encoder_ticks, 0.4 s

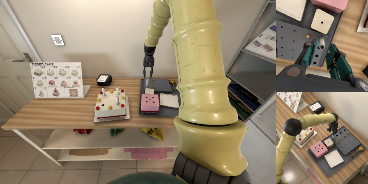R joints 147 17 -26 94 2 -49 9, 696 -597 175, 0 0 -100, 66 75 0, 37. Torso joints 555. Base. Head -37 38. Camera 119 -53 616, 62 -48 -62, -61 -80 0
3716,2246,1750,3117,2067,1494,2148,37,555,0,0,2048,1624,2484

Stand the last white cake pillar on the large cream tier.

3685,2258,1759,3130,2070,1538,2147,37,555,0,0,2048,1625,2484
